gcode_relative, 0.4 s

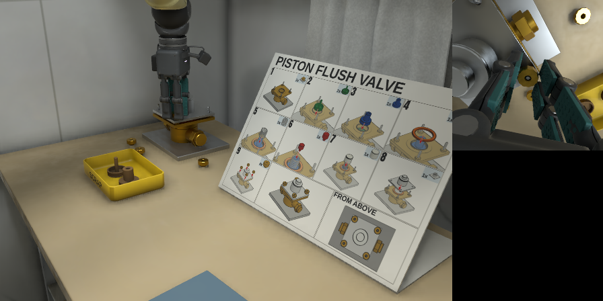R 811 187 110, 0 0 -100, -74 -67 0, 25. Camera 332 -757 437, 51 77 -38, 83 -55 0

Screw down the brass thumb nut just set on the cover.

G91 G1 X-0.4 Y-1.0 Z0.2 A0.0 B-0.1 C36.5 S36.6
